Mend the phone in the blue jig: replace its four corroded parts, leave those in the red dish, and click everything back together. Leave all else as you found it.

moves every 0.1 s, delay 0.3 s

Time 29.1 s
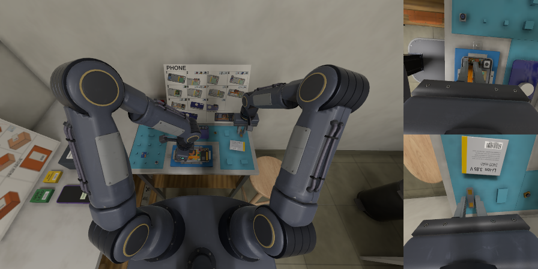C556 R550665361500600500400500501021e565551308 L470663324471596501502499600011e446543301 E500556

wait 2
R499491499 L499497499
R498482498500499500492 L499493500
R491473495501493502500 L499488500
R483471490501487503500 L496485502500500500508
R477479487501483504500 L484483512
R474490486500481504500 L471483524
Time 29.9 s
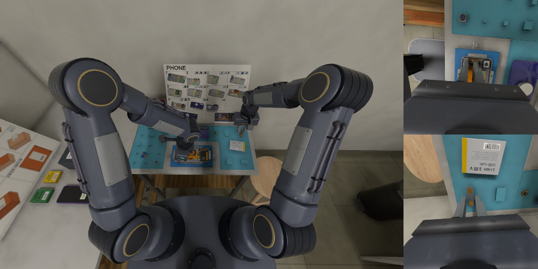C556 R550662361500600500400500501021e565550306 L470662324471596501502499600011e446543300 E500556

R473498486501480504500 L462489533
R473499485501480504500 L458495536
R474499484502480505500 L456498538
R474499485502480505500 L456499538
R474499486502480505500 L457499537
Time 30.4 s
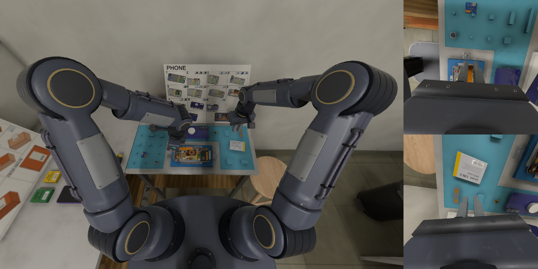C556 R539654355494600500404494472013e566545300 L460654333471596501501500600012e437541297 E500556

R474500485503480504500 L457500537
R474500485503480504500e504502502 L457500537
R474499485503480505500 L457502537
R474499486504481505500 L461507535
R474500485504481505500 L466514531
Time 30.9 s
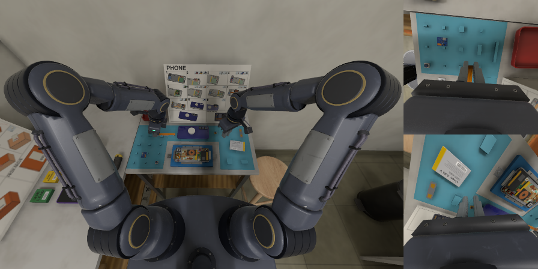C556 R525654348486599500421489439013e567544299 L438654352471596501501500600012e428546300 E500556

R474500485504481504500 L478518519
R474500485504480504500 L490518508
R474499485505480505500 L499511501
R474499485505481505500
R475499485506482505500
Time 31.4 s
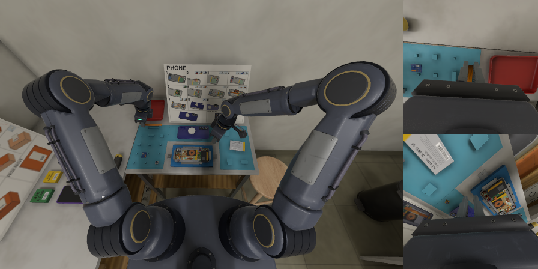C556 R512654341478598500448488415013e568545300 L419659369471596500501500600012e422555308 E500556

R474500485506481505500
R476503485506482504500
R477506487506483504500
R484511490504488503500
R492514495502494502500
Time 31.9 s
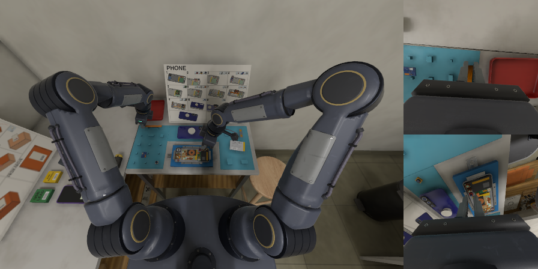C556 R498654333470595500481494402013e567547302 L419662369471596501502499600012e422557309 E500556

R498510498
hold
hold
hold
hold
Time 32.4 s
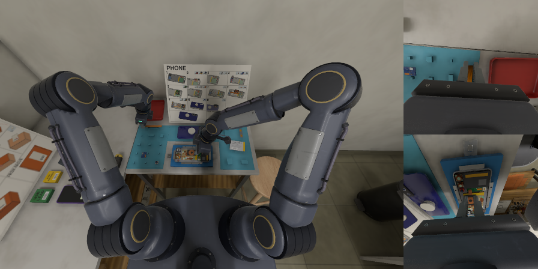C556 R491659329466594500499500400013e563550307 L419662369471596501502499600012e422557309 E500556

hold
hold
R501500500
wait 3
R500502499 L500503499
R501505498 L501507498500499500510
R501507499 L500507498500499500505
R500506499
hold
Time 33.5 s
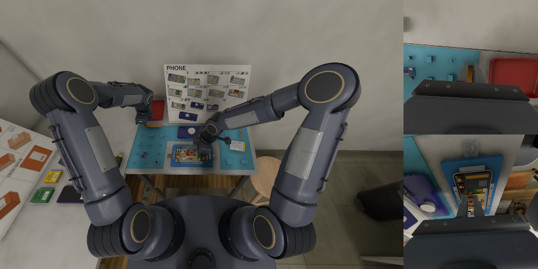C556 R491660330466594500499500400013e563550307 L419663369471596501501499600012e422557309 E500556

hold
hold
R501500499500500500488
hold
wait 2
R500499499
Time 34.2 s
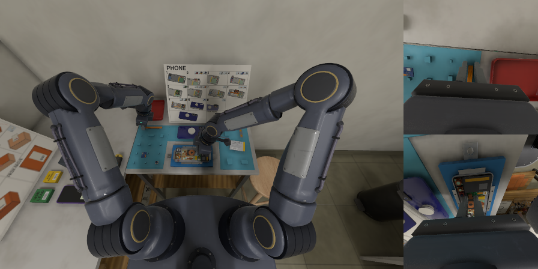C556 R491662329466594500499500400013e562551308 L419665369471596501501499600017e422558310 E500556

hold
hold
L501499499
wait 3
R500496499 L500491499
R500493499 L502483498500499500540
R502487499 L510475493502493499540
R507484498500500500509 L519474487503487498540
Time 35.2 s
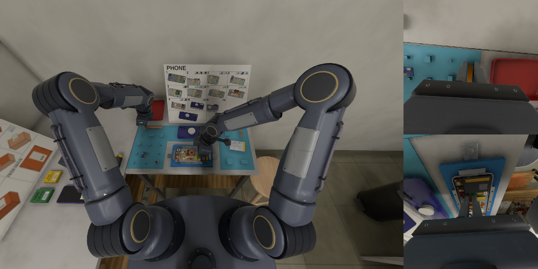C556 R491663329466594500499500400007e562551308 L419665369471596501501499600017e422558310 E500556

R522483494 L526481482505483497540
R539485490 L528491481505482496540
R552490487 L529497481505481496540
R556496486 L528499481504481496533
R559500486 L529500480504480496500
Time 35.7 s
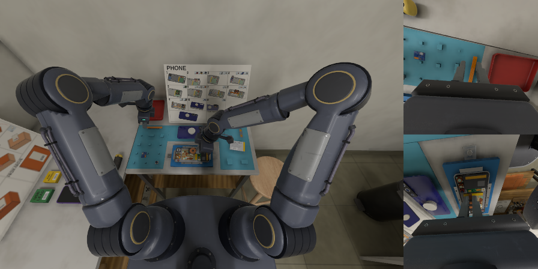C556 R495657329466594500499500400007e567548304 L426655365474596501485495599032e424550304 E500556

R557502486 L528500480504480496500
R554508486 L529499480504480496500
R547515488 L528499481504480496500
R531519493 L528500481503481496500
R515518496 L528500481503480496500
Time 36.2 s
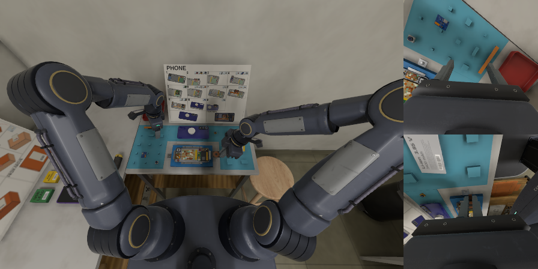C556 R523654322465594500499500400008e587544286 L440654355480598500452490587080e429545300 E500556

R503511498 L528499481503480496500
L528499480502480495500
L528499480502480495500
L528500481502480496500
L528500481501480496500
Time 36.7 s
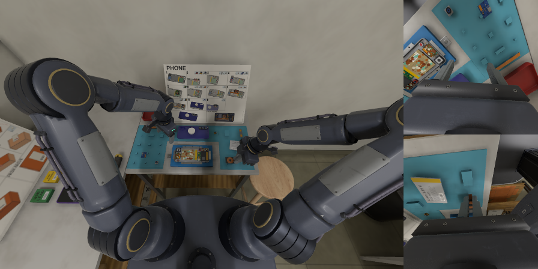C556 R537662319465594500499500400008e593547284 L455654346486599501424489564080e434541296 E500556

L528500480501480496500
L528499480501480496500
L528500481501480496500
L527505482501481496500
L524510483500483496500
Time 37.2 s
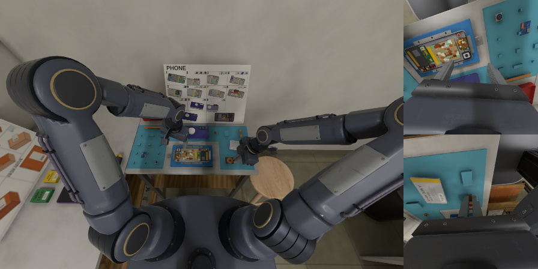C556 R537662319466594500499500400008e593547284 L469654336494600500406494533080e441538293 E500556

L517514487500488497500
L508515494500494499500
L502510497
L500504499
hold
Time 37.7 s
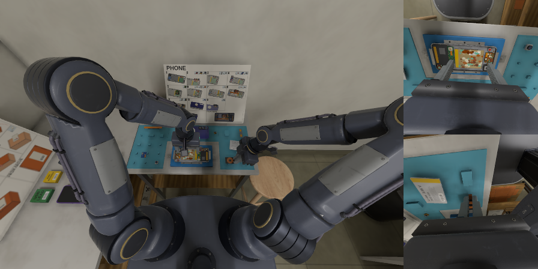C556 R536662319466594500499500400008e593547284 L482658328500600500400500503080e448538293 E500556

hold
hold
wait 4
R499505500 L499502500
R499509499500499500510 L499506499
R499507499500499500505 L499507499
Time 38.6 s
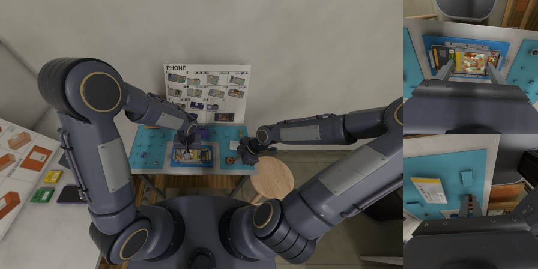C556 R536662319466594500499500400008e593547284 L483661327500600500400500501080e450539294 E500556

R500502499 L500506499
hold
hold
L499500499
L499500499500500500487
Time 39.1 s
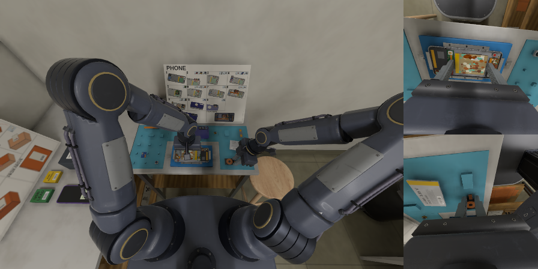C556 R536665319465594500500500400018e593549286 L483663327500600500400500501080e452540296 E500556

hold
hold
hold
hold
hold
hold
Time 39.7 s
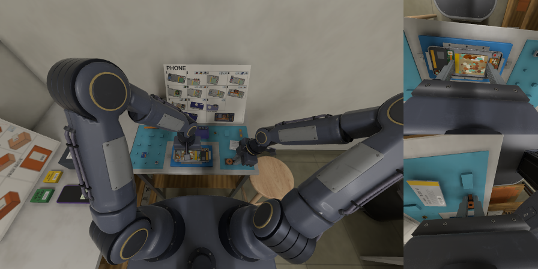C556 R536665319465594500500500400013e593549286 L483664328500600500400500501074e452540296 E500556

L499500499500500500490
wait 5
R499492500 L499497499
R500482500 L499494499
R503468501501498498500 L499488500
R507460504502496495500 L497485502
R512464508503492491500 L487482510
R517475511503488488500 L475481520
R519488513503486487500 L465486530500499500500
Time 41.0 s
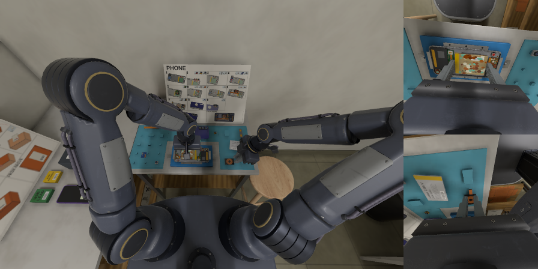C556 R537658319466594500501500400013e592545280 L482661327500600500400500501074e450539295 E500556

R520496513502486487500 L460492534500498500500
R520499513502486487500 L456497536
R518500512501487488500 L456499535501499500500
R514500508501491491500 L457500535
R509500505501494493500 L457499536501499500500
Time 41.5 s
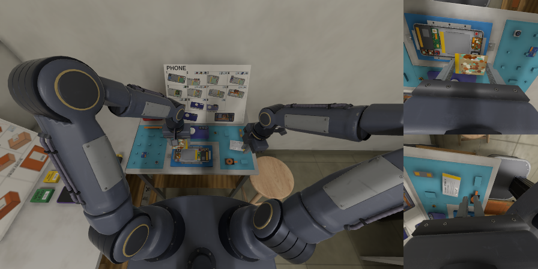C556 R546647325485599500521503402013e588540275 L470654339500600500400500500074e440538294 E500556

R504499502 L459499535500499500500
R501499500500499499500 L458499536
L459500538500499501500
L463499541
L468499545501498500500
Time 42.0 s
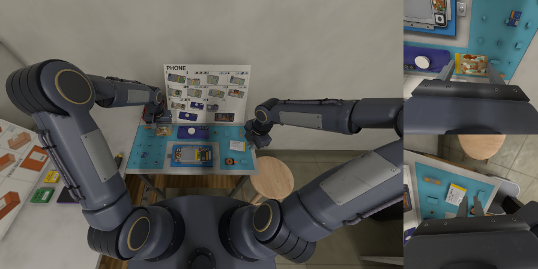C556 R552647330500600501535501406013e587541278 L448654357501600500400501498074e431544300 E500556

L474499548
L482499551
L489500553501499501500
L494504549
L496509545501499500500
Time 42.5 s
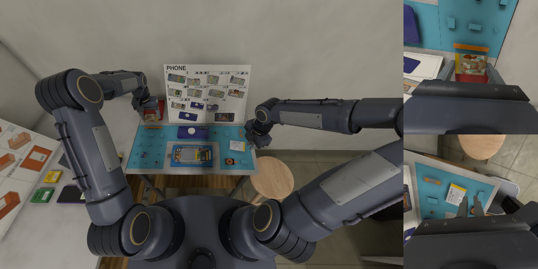C556 R552647329500600500535500407013e587541278 L430654379501600500400501496074e426557311 E500556

L498513531
L499514516
L500508504
hold
L500500499
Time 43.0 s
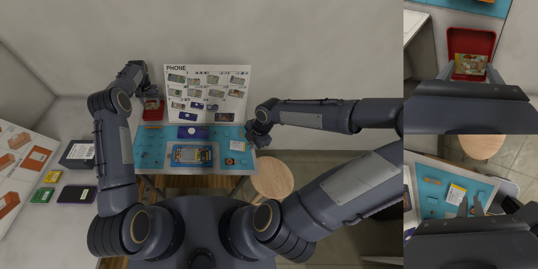C556 R552647329500600500535500406013e587541277 L426658403501600499400500495074e430582326 E500556

hold
hold
L501504498
L502510497
L502514497
L501513498500500500510
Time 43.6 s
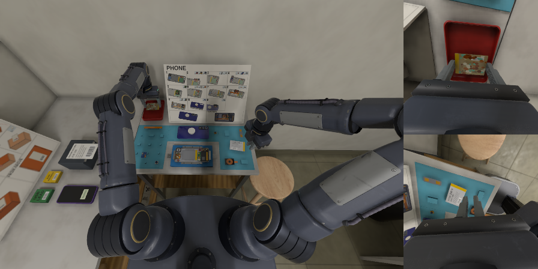C556 R552647329500600500535500406013e587541278 L426661404500600500400500495074e431584327 E500556

L501508499500500500506
L500502499
hold
hold
hold
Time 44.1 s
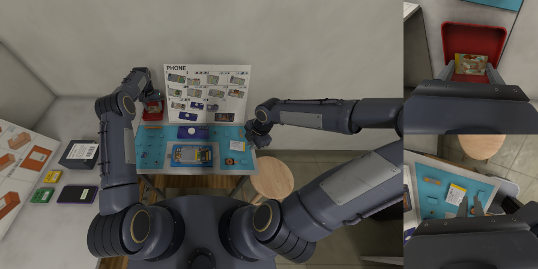C556 R552647329500600500535500406013e587541278 L427667403500600500400500495074e431586328 E500556

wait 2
L500492499
L500483497500501500500
L499473488500505500500
L497470476500509500460
L494475462500514500460e482452473
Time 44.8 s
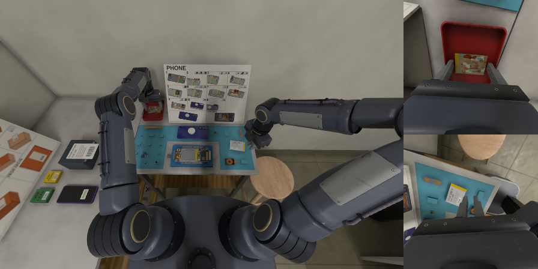C556 R552647329500600500535500406013e587541278 L427666403500600500400500495080e431585328 E500556

L493486452499517500460
L495496449499519500500
L500499450499520500460
L507500453499520500462
L513499458499520500500
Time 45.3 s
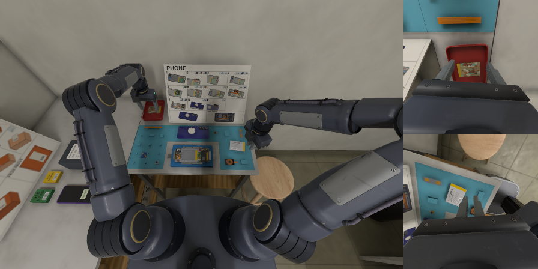C556 R552647329500600500535500407013e587541278 L425654390500600500401500513068e425566317 E500556

L521500463499520499500
L527499468499519499500
L535499472499519500500
L542499475499520500500
L546500478499520500500
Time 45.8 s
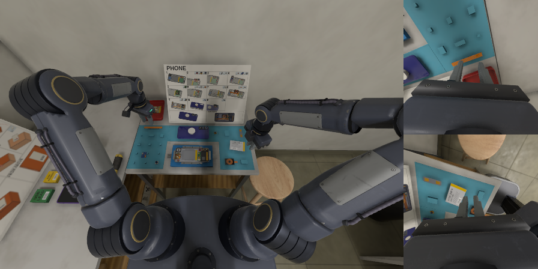C556 R552647329500600500535500406013e587541278 L429654368500600499412500547028e420551303 E500556

L547500479500519499500
L549499479500519499500
L549499479499519500500
L549499480499520500500
L549500480499520499500
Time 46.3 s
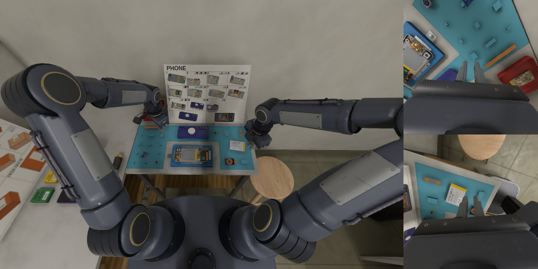C556 R552647329500600500535500406013e587541278 L450654355500600499433501574016e426546300 E500556

L548499480500519499500
L548500479500519499500
L549499480500520499500
L549501480499520499500
L546504481499518499500
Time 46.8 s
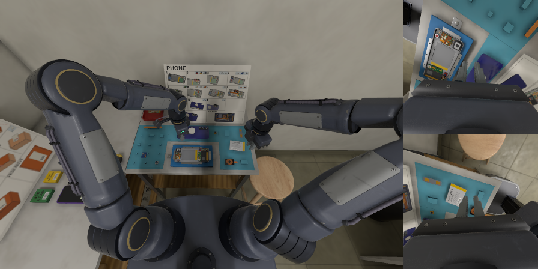C556 R552647330500600500535500406013e587541278 L476654345500600497463502593016e435545302 E500556

L542508482500517499500
L528512488500511499500
L513513493500505500500
L503509498500502500500
L500503499
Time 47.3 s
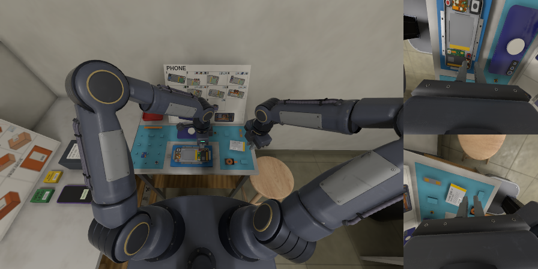C556 R552647330500600500535500406013e587541278 L500656335500600497496503600016e447548306 E500556

hold
hold
L499502499
L499506499
L499508499
L499506500
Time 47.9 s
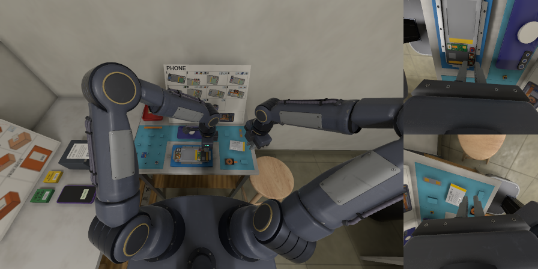C556 R552647330500600500535500406013e587541278 L503660334500600497501503600016e451550308 E500556

L499503500
hold
hold
L500499499500500500484
hold
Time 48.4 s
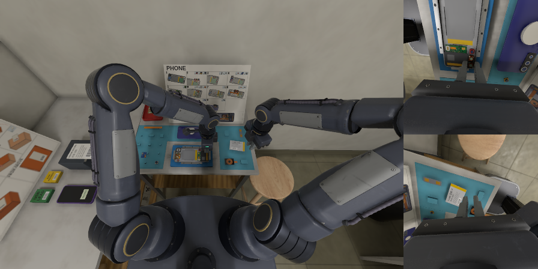C556 R552647330500600500535500406013e587541278 L503663334500600497501503600016e452551310 E500556

hold
L499500499
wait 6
L499497499
L499494500
L499489500
L497486501
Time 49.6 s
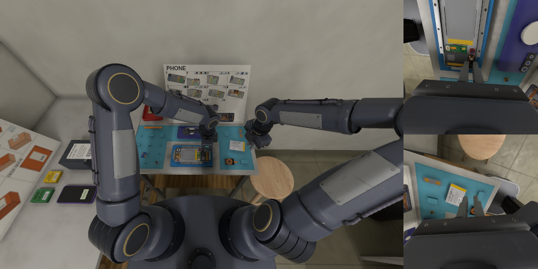C556 R552647330500600500535500406013e587541278 L503663334500600496501504600009e452551310 E500556

L485483507
L470482514500499500500
L459488520
L453494524500499500500
L451498526
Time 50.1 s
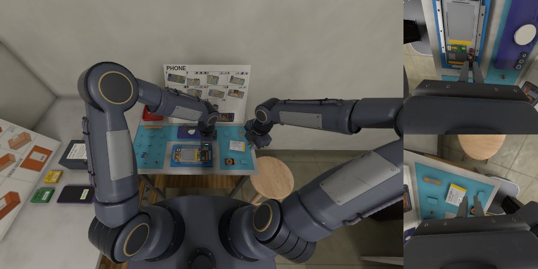C556 R552647330500600500535500406013e587541278 L501657335499600497501503600009e448549307 E500556

L451499525500499500500
L450499525
L452500525501499500500
L451500525
L451499525500499500500
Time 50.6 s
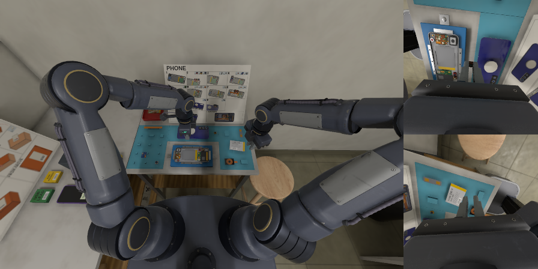C556 R552647330500600500535500406013e587541278 L478654348500600496500504600009e433548305 E500556

L452499525
L451499526500499501500e479514504
L453500526501499501500e482515505
L453500529
L458499534500499500500
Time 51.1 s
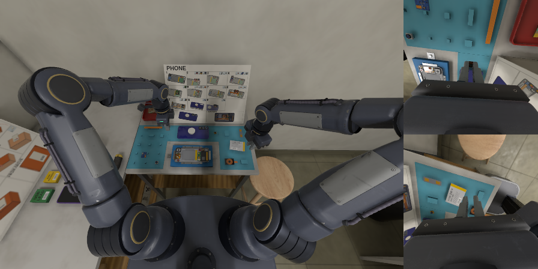C556 R552647329500600500535500406013e587541278 L452654361501600496498504600009e422552305 E500556

L465500538500498500500
L479504542
L491508542
L500512530
L501513513
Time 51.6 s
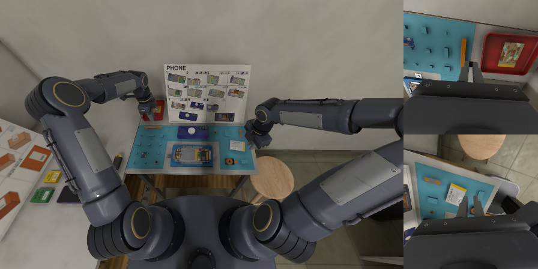C556 R552647329500600500535500406013e587541278 L430654378500600496496504600009e415562310 E500556

L501508503
L501503500
L501500499
hold
L500500499
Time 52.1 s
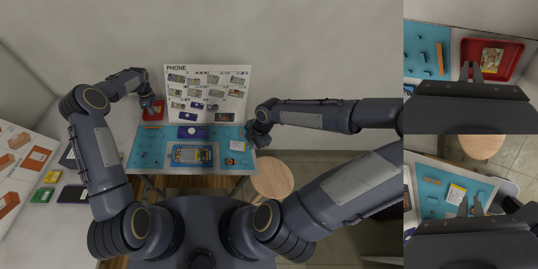C556 R552647329500600500535500406013e587541278 L428659390500600496495504600009e418573319 E500556

L501506499
L501512499
L501514499
L500511499500500500510
L500506499500500500507
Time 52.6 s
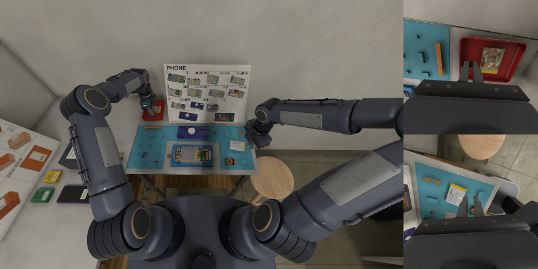C556 R552647329500600500535500406013e587541278 L428661390500600496496504600009e418574319 E500556

hold
hold
hold
hold
hold
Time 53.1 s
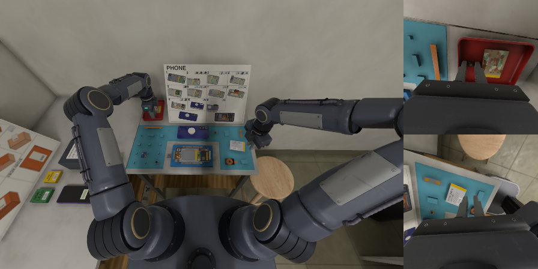C556 R552647329500600500535500406013e587541278 L428666390500600496496504600019e418576321 E500556

hold
L500492499
L500484497
L503475487501500500500
L506471474
L509477460
L511487450500501500500
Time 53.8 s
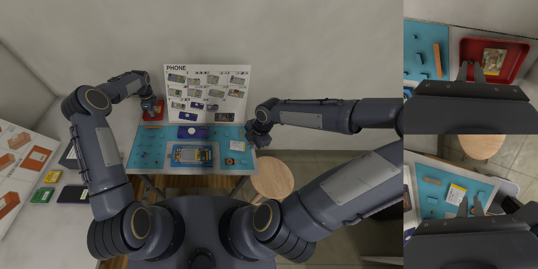C556 R552647329500600500535500406013e587541278 L429662389500600496496504600016e418574320 E500556

L511496445500502500500
L511499445
L512500444501501500500
L512500444
L512499444500501499500
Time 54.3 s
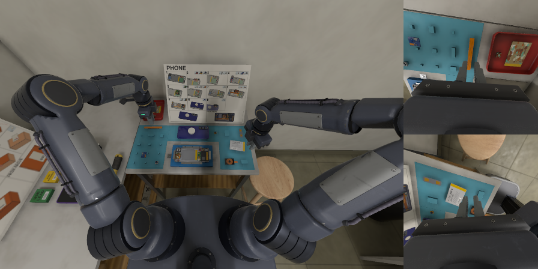C556 R552647329500600500535500406013e587541278 L434654367500600498497502600016e415556306 E500556

L512500446500502499500
L513500444
L512502445500501500500
L511507449500501500500
L510512455500501500500
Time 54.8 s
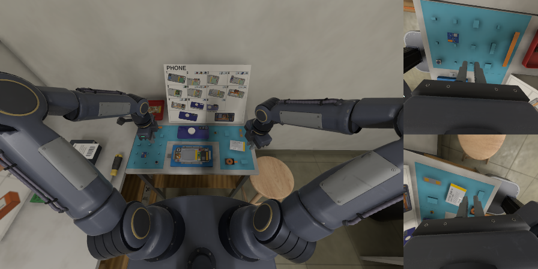C556 R552647330500600500535500406013e587541278 L440654339500600500499500600016e414543289 E500556

L507515470
L503514487
L500510496
hold
hold
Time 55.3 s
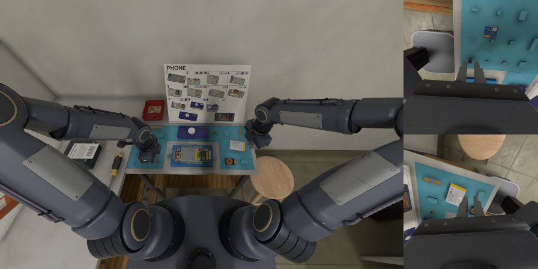C556 R552647330500600500535500406013e587541278 L445659318500600500500500600016e416538280 E500556

hold
L500502500
L500505500500501500500
L500507500
L500506500
L500504499
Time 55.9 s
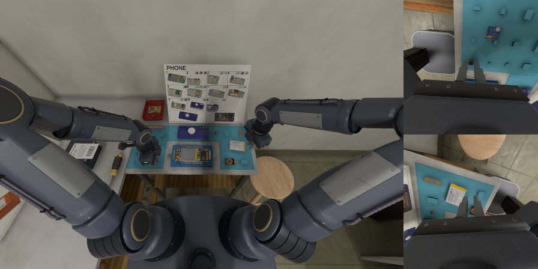C556 R552647330500600500535500406013e587541278 L445662318500600500500500600016e416539283 E500556

hold
hold
L500499499501500500492
hold
hold
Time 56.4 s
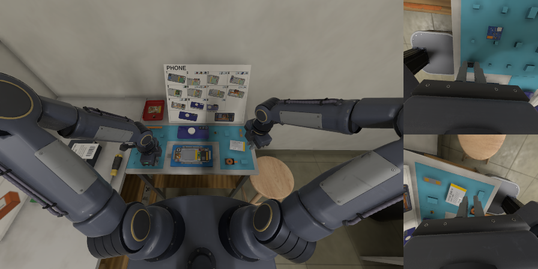C556 R552647330500600500535500406013e587541278 L445664318500600500501500600016e417540285 E500556

hold
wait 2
L500499500500500500497
hold
hold
L500500499
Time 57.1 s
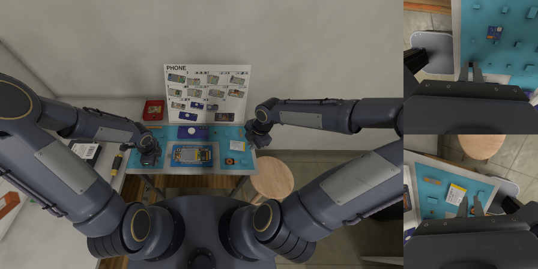C556 R552647330500600500535500406013e587541278 L445664318500600500501500600010e417540285 E500556

hold
L500499499
L500493499
L503486500
L514479503
L526476506
L539481510
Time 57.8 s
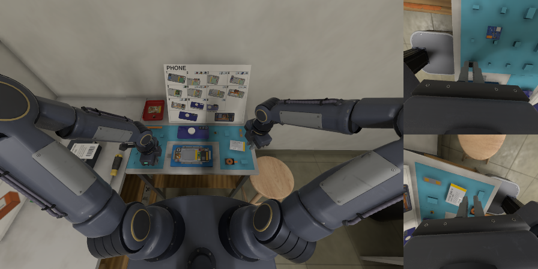C556 R552647330500600500535500406013e587541278 L445662318500600500501500600009e417539284 E500556

L547490512
L551497513
L551499513e523510531
L552500513
L552499514
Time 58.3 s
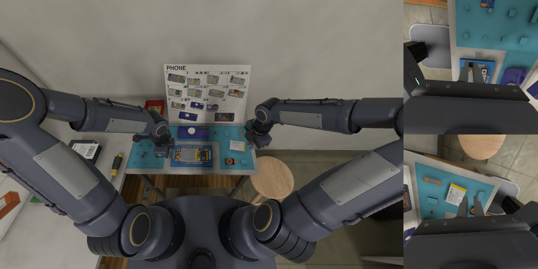C556 R552647330500600500535500406013e587541278 L462654323500600500501500600009e422538285 E500556

L551500513
L550501513
L547505512
L543509511
L527513507
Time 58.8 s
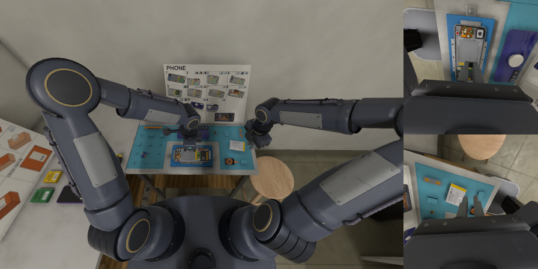C556 R552647330500600500535500406013e587541278 L488654330500600500501500600009e436543299 E500556

L511513503
L502508500
hold
hold
hold
